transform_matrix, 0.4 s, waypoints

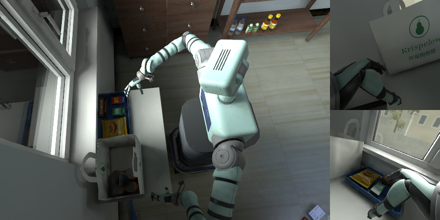R 442 -260 158, 10 49 -87, 98 11 17, 81, tips 12 -8 104, 18 86 105, 4 87 105. L 356 318 66, 29 -41 -87, -95 -24 -20, 72, tips 13 3 105, 18 -82 106, 3 -81 105. Base. Camera 321 319 1277, -4 -37 -93, -99 13 0
right matrix: -0.184 0.978 0.097 0.442 0.865 0.114 0.489 -0.260 0.467 0.174 -0.867 0.158; gripper: 0.081; thumb: 0.012 -0.008 0.104; index: 0.018 0.086 0.105; middle: 0.004 0.087 0.105
left matrix: 0.122 -0.950 0.289 0.356 -0.882 -0.237 -0.408 0.318 0.456 -0.205 -0.866 0.066; gripper: 0.072; thumb: 0.013 0.003 0.105; index: 0.018 -0.082 0.106; middle: 0.003 -0.081 0.105
base: 0.000 0.000 0.000

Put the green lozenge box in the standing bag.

right matrix: -0.183 0.978 0.097 0.442 0.864 0.113 0.491 -0.260 0.469 0.174 -0.866 0.159; thumb: 0.012 -0.009 0.104; index: 0.018 0.087 0.105
left matrix: 0.121 -0.950 0.289 0.356 -0.882 -0.237 -0.407 0.319 0.455 -0.206 -0.866 0.066; gripper: 0.073; thumb: 0.013 0.004 0.105; index: 0.018 -0.081 0.106; middle: 0.003 -0.082 0.105
base: 0.016 0.086 -0.003
